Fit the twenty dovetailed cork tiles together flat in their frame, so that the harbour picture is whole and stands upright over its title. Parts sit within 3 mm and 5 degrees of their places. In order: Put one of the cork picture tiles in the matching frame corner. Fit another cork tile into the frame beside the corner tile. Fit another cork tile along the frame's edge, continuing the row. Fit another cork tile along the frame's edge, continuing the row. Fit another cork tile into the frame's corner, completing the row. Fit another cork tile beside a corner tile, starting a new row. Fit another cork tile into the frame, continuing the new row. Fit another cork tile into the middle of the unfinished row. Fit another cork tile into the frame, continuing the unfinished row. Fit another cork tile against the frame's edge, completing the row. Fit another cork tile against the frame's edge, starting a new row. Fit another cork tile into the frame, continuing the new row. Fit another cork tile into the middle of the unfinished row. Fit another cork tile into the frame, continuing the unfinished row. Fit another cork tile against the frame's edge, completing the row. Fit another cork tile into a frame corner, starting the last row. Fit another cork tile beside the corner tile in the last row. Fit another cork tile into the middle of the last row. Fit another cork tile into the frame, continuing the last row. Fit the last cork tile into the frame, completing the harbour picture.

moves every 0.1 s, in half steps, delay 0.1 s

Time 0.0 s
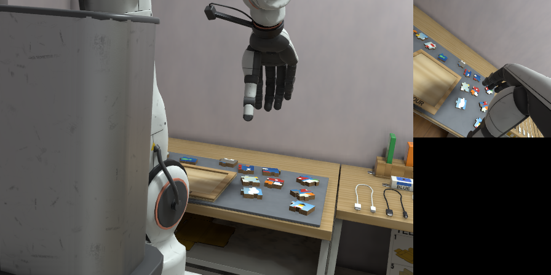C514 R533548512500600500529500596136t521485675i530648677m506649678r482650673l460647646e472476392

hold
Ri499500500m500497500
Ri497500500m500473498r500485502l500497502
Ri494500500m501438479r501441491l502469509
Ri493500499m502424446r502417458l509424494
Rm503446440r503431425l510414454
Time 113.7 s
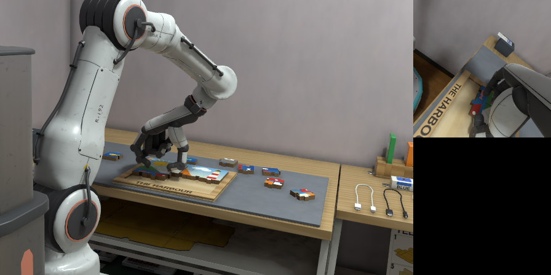C514 R475602550498600498404498528028t524533655i524601657m509562605r486557594l469556584e459504464

R521488498500522500500
R536490498502542499500
R549494499502560499500
R562496498502572499500
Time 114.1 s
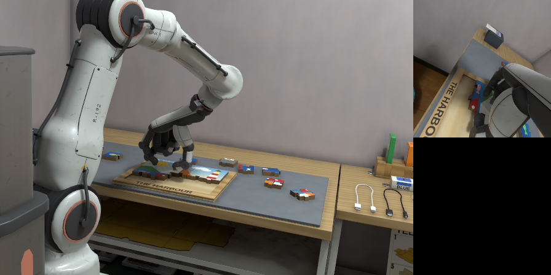C514 R483601551497600499416498555028t524533655i524601657m509562605r486557594l469556584e458502459

R569496499502578499500
R574498500501582497500
R572498500503584497500
R571498499503584497500
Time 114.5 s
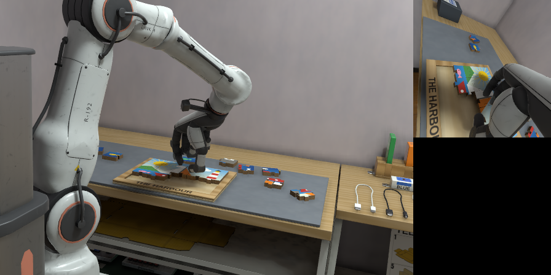C514 R498601551497600500462499593028t524533655i524601657m509562605r486557594l469556584e454500450

R569498499502582495500
R559498501502570495500
R550498501502560495500
R545498499500554496500
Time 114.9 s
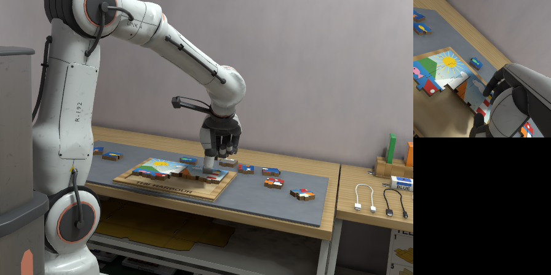C514 R510601551497600501510499599028t524533655i524601657m509562605r486557594l469556584e450499446

R541498500498548496500
R537498500498544496500
R535498501500542496500
R533498501500542496500
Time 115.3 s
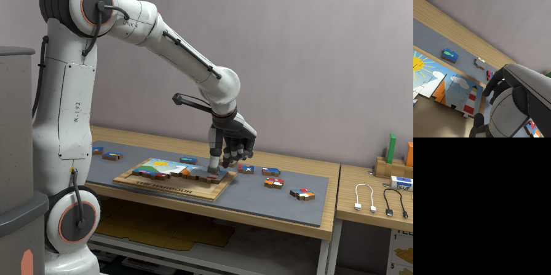C514 R520601552498600502548499588028t524533655i524601657m509562605r486557594l469556584e449498444

R535498501498542496500
R535498501498540496500
R535498501498540496500
R537500500498542496500
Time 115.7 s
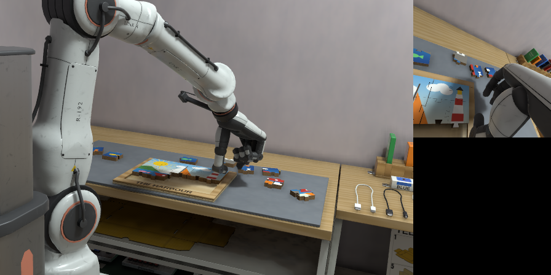C514 R527601552499600502573499569028t524533655i524601657m509562605r486557594l469556584e450499447

R542500502498548496500
R548498501498556496500
R553498502499562498500
R560498503497570499500
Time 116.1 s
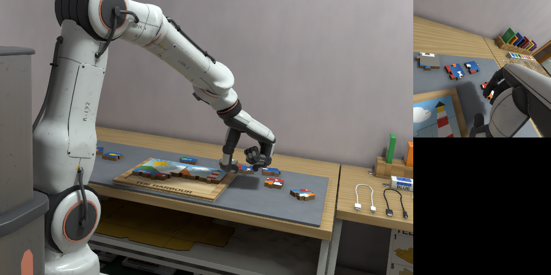C514 R538601552500600502594499534028t524533655i524601657m509562605r486557594l469556584e454500454

R568500502497576497500
R565506501497574497500
R555514501497566497500
R539520501497548499500
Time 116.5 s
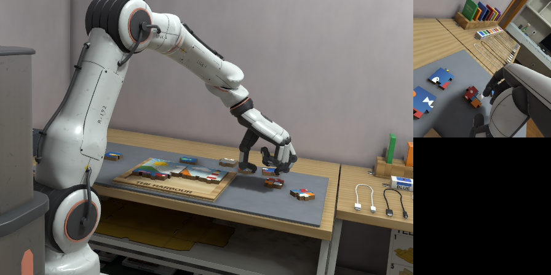C514 R550601553500600501599500487028t524533655i524601657m509562605r486557594l469556584e461505466

R524520501497530499500
R511512500499514498500
hold
hold
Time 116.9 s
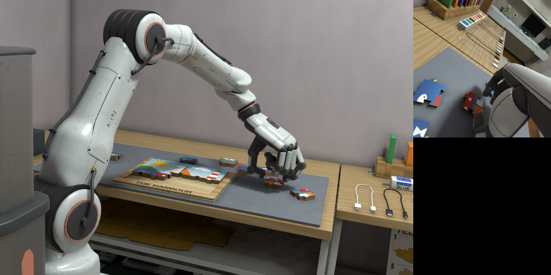C514 R555605553501600500595499467028t524533655i524601657m509562605r486557594l469556584e467511475

hold
R500504500
R502510499497498499500
R501514497
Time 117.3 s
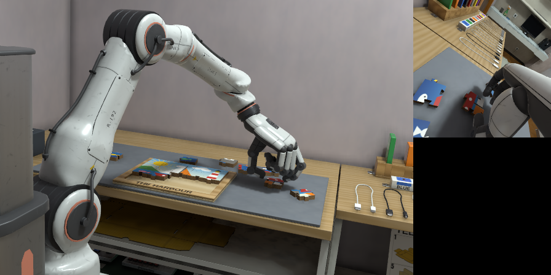C514 R555606553501600499595499468028t524533655i524601657m509562605r486557594l469556584e467511476

R499512498t500505500i500498500
Rt501510500i501492500
Rt501512500i501489500
R499498498t500500499i500499499l501500500
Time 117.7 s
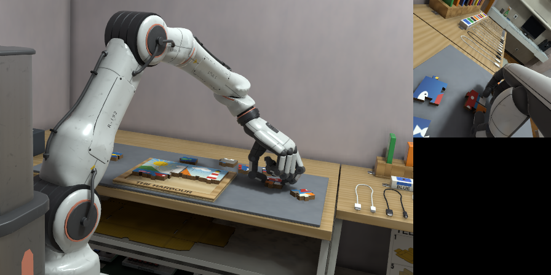C514 R555608553501600498595498469022t524537656i524598658m509562605r486557594l469556584e468511477

Rt500505497i501494496m500500498r500501497l501500498
Rt501510495i502489494m500500495r500500496l501501496
R499496498t501513495i502487495r500500496
R499482498m500500495r500500496l501501496
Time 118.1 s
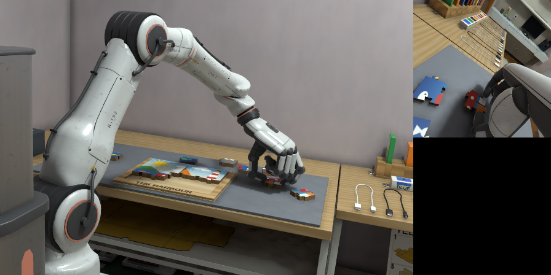C514 R555608553501600498595498469023t524536655i524598656m509562601r486557590l470557581e468511477

R497466499502498499500t501515495m500500496r500500496l501501497
R490460498502490499500m500500496r499500496l500501497
R481464497500478500500m500500496r499501496l500500497
R469474498500460500500i502486495m500500496r500501496l500501497
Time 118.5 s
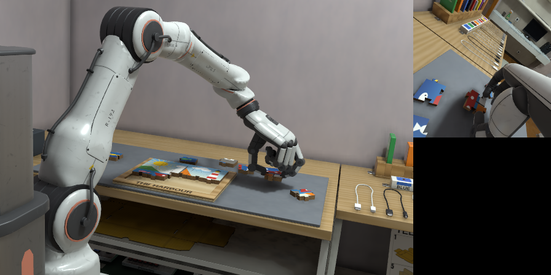C514 R554602553502600499596498474023t524537655i524598657m509562596r486557586l470558577e466510474

R458484498500442500500m500500496r500501496l500501497
R446492496501428502500m500500496r500501497l500501497
R445496497503422501500
R448498496503428501500m500502498r499502498
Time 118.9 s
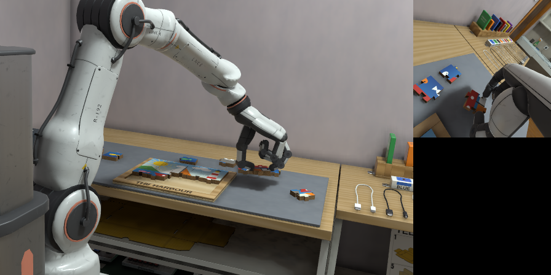C514 R543599553502600499596499527023t524537655i524598657m509563590r486558581l469559573e457502458

R455500495503440501500
R458500498503446501500
R464498498503450501500r500502499
R469498498503456503500
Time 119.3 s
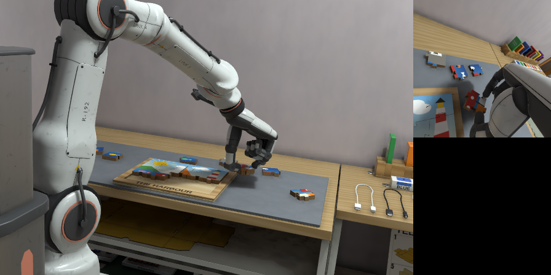C514 R533599553502600500577498564023t524537655i524598657m509564589r486560580l469559573e452499449

R471498499502460504500
R471498499501458502500
R470498500501458502500
R471500497502458504500
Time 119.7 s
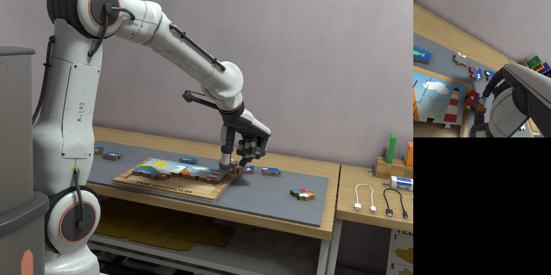C514 R528599553502600501557498582023t524537655i524598657m509564589r486561580l469559573e451499447

R469500498502458504500
R467500499502456504500
R463498500502450504500
R461498499502444504500
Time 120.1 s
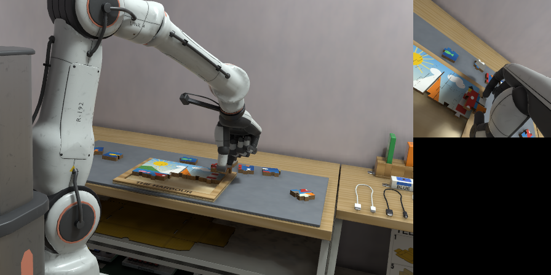C514 R520599552500600501522499598023t524537655i524598657m509564589r486561580l469559573e452499447

R456500499502438504500
R448500500502428504500
R444500500500420504500
R441500499498418505500
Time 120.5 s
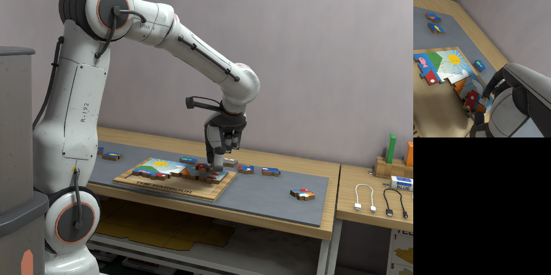C514 R509599552500600501470499595023t524537655i524598657m509564589r486561580l469559573e456500451

R439500499498418505500
R439500499498418505500
R444502500497420503500
R448506500497426503500
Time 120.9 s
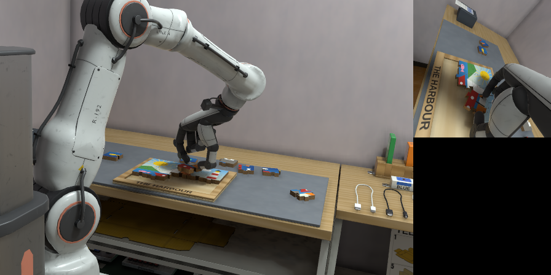C514 R497599552499600500421499561023t524537655i524598657m509564589r486561580l469559573e463504461

R456512499495440504500
R470516500495460504500
R480514500497476503500
hold
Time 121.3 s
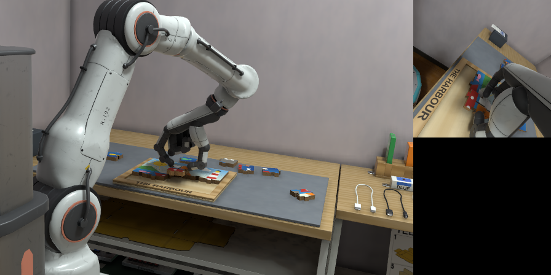C514 R490602552499600499406499533023t524537655i524598657m509564589r486561580l469559573e465506467

R497500499499498503500
R499498498
hold
hold
R497502499502500499500
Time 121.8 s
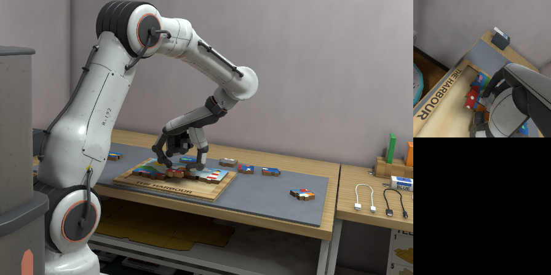C514 R489602552498600498405498531023t524537655i524598657m509564589r486561580l469559573e466507469

R497506499504500498500
R496506500
R498504501
R498504501
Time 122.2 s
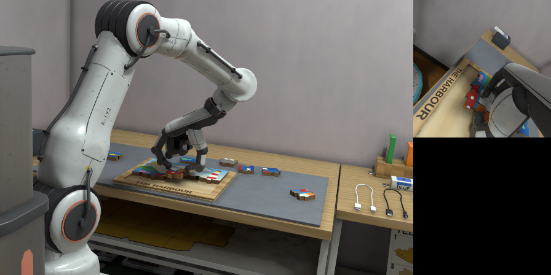C514 R489604553498600499405499531023t524537655i524598657m509564589r486561580l469559573e465507468

R499504498
hold
R499500498
hold
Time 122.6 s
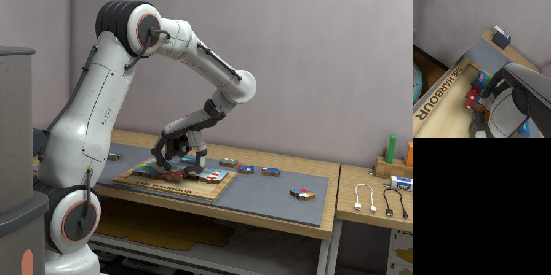C514 R488605553498600499405498531023t524537655i524598657m509564589r486561580l469559573e466507469

hold
R501504497t500514495l500501500
R501508497500502500500t500511496i502490496
Rt500504499i501496499l501500500
R499500498t500499500i500501500l500499500
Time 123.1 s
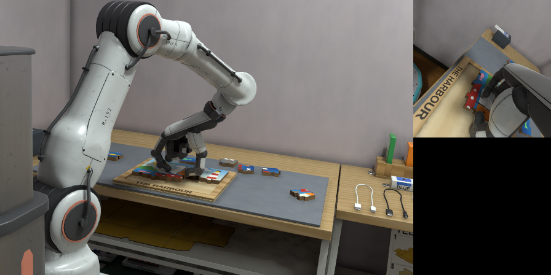C514 R489606553498600499405498531024t524537655i524598657m509564589r486561580l469560572e466507469

Rt500498500
Rt500497500i499503500
Rt500497500l501500500
hold
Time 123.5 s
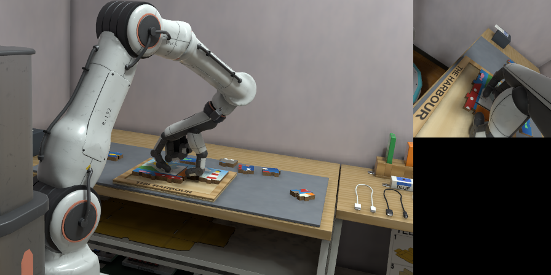C514 R489606553498600499405498531027t524534655i523600657m509564589r486561579l468559572e466507469

Ri500501500
R499496498
R499486498
R501476497m500498505r500499502l500499502
R507474497502510499500i500499500m500499508r500497508l501497508
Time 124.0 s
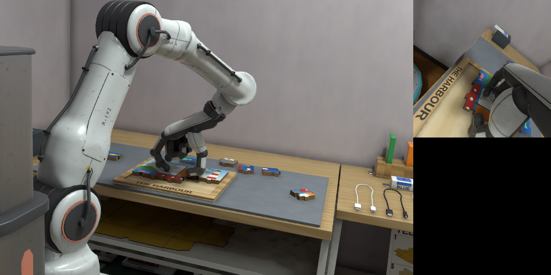C514 R488604553498600499405498531029t524533655i523601657m509564590r486561580l469559572e465507468

R516482496500522500500m500500508r500498506l501499506
R529490492500540500500m500500508r500496506l501499503
R544492490500558500500m500499507r500497505l501498504
R554494488502570499500m500499506l501498504
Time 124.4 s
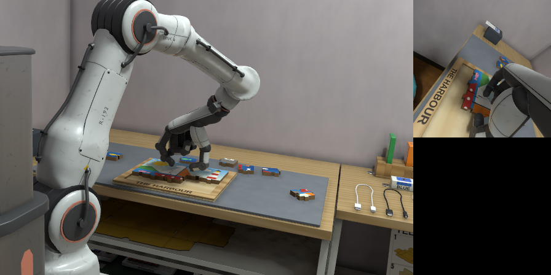C514 R493601552498600499415499552028t524533655i523601657m509563601r486557588l469557579e463504462

R558498489502576499500r500500503
R560498488501580497500r500501502l501500502
R560498488503582497500r500501502l501500502
R558498489503580497500r500501502l500501502
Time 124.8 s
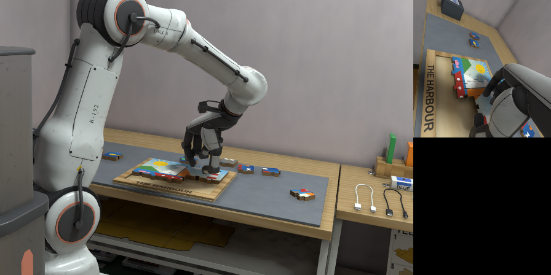C514 R506601550498600500457499590027t524533655i523601657m509562605r486556592l470555583e458501452

R558498489503580497500
R552498489500572496500
R548498491500566496500
R544498492500560496500
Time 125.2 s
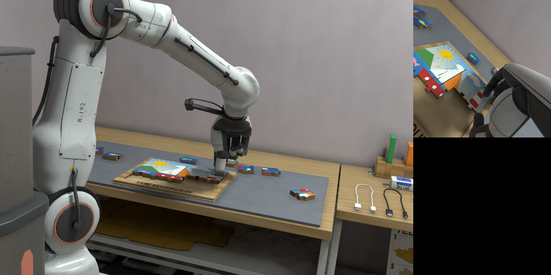C514 R517601548498600501506499600027t524533655i523601657m509562605r486557594l469556585e452499447

R538498493500552496500
R532498493500546496500
R530500494500544496500
R531498496498542496500
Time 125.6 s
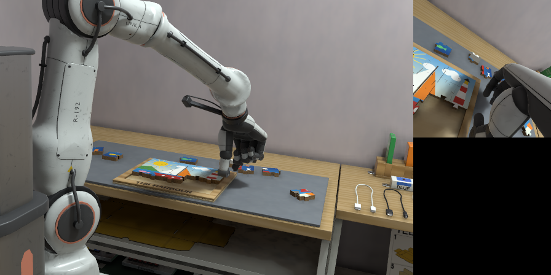C514 R526601546499600502549499587027t524533655i523601657m509562605r486557594l469556585e449498444

R531498496498540496500
R532498493499542498500
R530498494499542498500
R533498495498544496500
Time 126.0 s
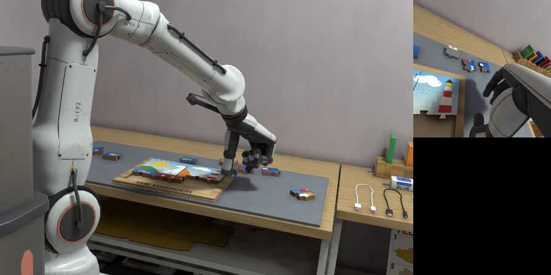C514 R533601545499600502574499568027t524533655i523601657m509562605r486557594l469556585e450499446

R537500495498548496500
R539500495498550496500
R544498492498558496500
R553498491497570499500
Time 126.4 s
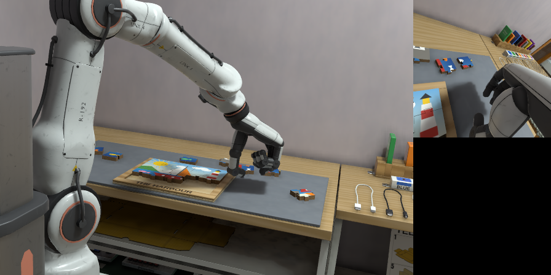C514 R541601544501600501593499537027t524533655i523601657m509562605r486557594l469556585e453500451

R559498491497578499500
R562500492497580499500
R560500492497580497500
R559500491497580499500
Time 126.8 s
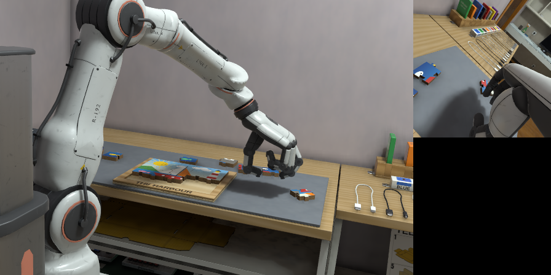C514 R552600543500600501599500487027t524533655i523601657m509562605r486557594l469556585e461503462

R559500491497580499500
R558502489497578499500
R554506490496574502500
R551510492496568502500
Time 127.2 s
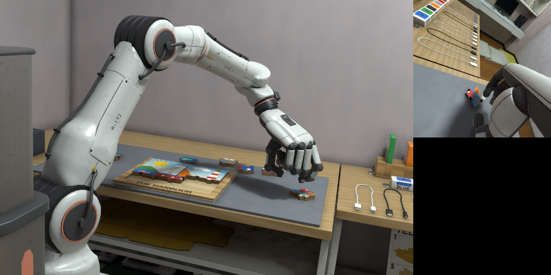C514 R567600541501600500570499428027t524533655i523601657m509562605r486557594l469556585e479520482

R541518494498556501500
R527522493500538500500
R516520496500522500500
R506510498500510500500
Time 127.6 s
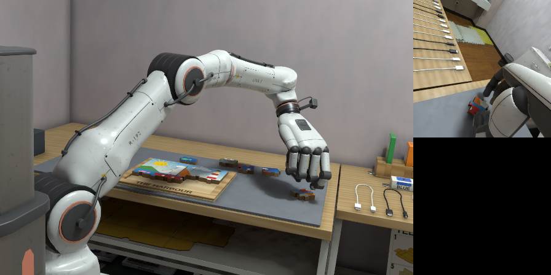C514 R575604539500600499539499408027t524533655i523601657m509562605r486557594l469556585e490534491

hold
hold
hold
R500504500
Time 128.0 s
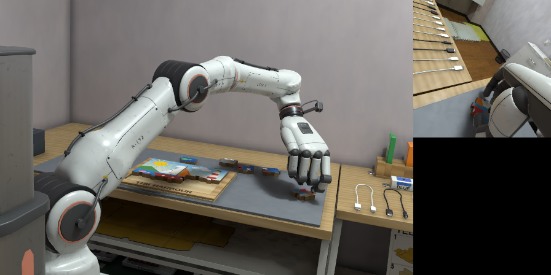C514 R575605539500600499537499407027t524533655i523601657m509562605r486557594l469556585e490535491

R500510500498498501500
R500514500
R499512498t500505500i500497500
Rt500510500i501491500
